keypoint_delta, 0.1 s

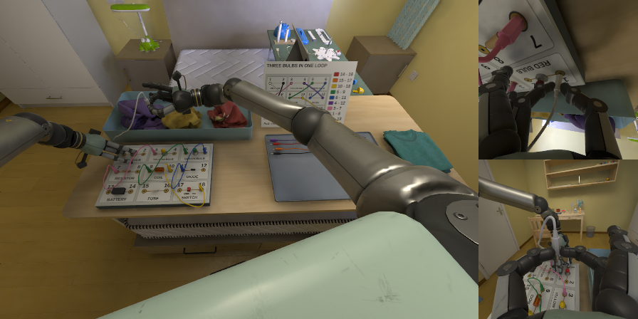R -303 397 508, -97 -1 -25, -25 0 97, 5, tips 0 -13 129, 23 82 143, 0 9 130, -23 92 138. L -505 617 491, 34 85 40, -85 10 51, 4, tips 0 11 144, 23 -77 145, 0 -11 146, -23 -78 145. Base. Head -19 54. Camera 684, 0 81 58, 100 0 0

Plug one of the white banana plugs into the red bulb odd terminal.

R500500500498500505501500496t500503498i500500500m500494496r500499501 L500510498503500497496501501t500478488i500500500m500534479r500500500 B500500500 E500500
